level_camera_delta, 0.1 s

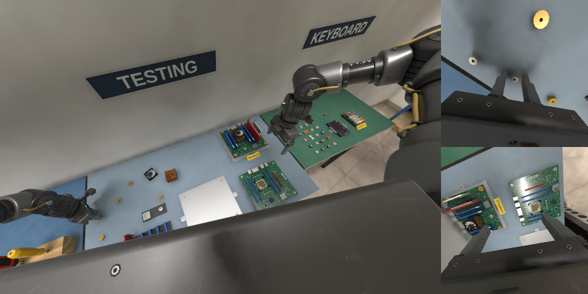R 252 541 382, 0 100 0, 33 0 -94, 110. L -613 796 116, 0 100 0, 81 0 -59, 32. Base. Camera 813, 0 84 55, 100 0 0

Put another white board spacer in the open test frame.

R500500500 L500500500500500500468 B500500500
